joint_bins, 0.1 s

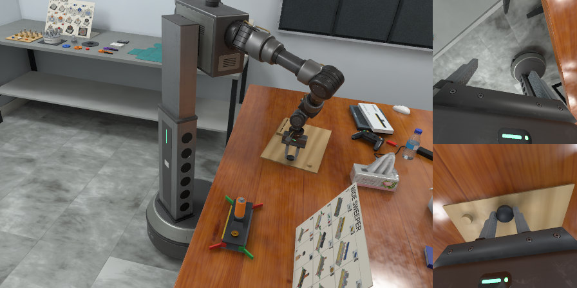R joints 64 74 -121 116 -38 -28 84, 253 -463 36, 0 0 -100, -59 81 0, 35. L joints -34 127 9 120 -50 13 139, 402 476 314, 0 0 -100, 0 -100 0, 110. Torso joints 825. Base. Camera -898 -1430 975, 50 69 -53, 83 -55 7

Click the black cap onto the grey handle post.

130 140 129 129 127 133 118 58 128 128 128 128 128 128 128 255 128 128 128 128
